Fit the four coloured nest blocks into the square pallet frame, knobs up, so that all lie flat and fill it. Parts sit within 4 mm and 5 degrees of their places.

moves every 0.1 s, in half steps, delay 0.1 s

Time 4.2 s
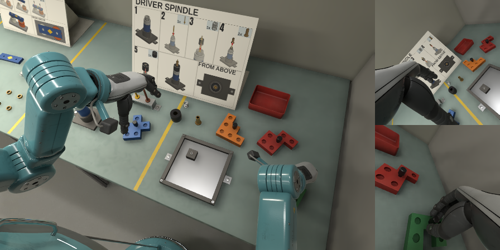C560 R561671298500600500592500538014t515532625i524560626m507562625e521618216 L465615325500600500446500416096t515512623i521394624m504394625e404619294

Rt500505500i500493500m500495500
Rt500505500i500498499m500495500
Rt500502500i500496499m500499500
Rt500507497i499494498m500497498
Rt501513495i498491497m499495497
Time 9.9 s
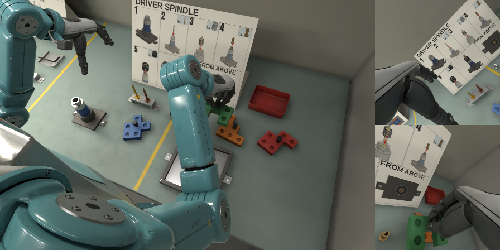C560 R508643344500600500586500550006t515535624i524555626m507558625e499622265 L429615371500600500460500409096t515512623i521394624m504394625e374619331

R443524447500498500500
R441532445500498500500
R448542450498498499500t505516494m499492496
R456548459e485508452
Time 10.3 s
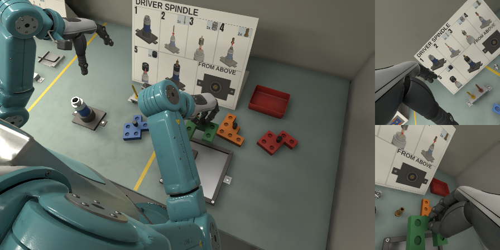C560 R498650334501600501586499551006t516535624i524555626m507558625e493626254 L429615371500600500460500409096t515512623i521394624m504394625e374619331

R472550475500498500500e493504461
R486548486e496504473
R495540493
R498530499t502516495i497490496
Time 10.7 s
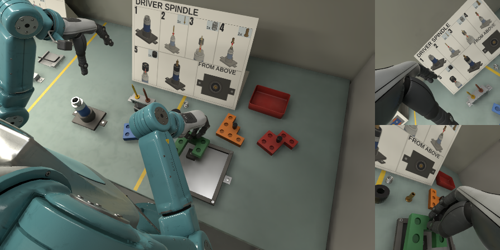C560 R494660330501600501585499552006t517535624i524555626m506557624e492627248 L429615371500600500460500408096t515512623i521394624m504394625e374619331

R500516500
hold
hold
R503502497500488503500
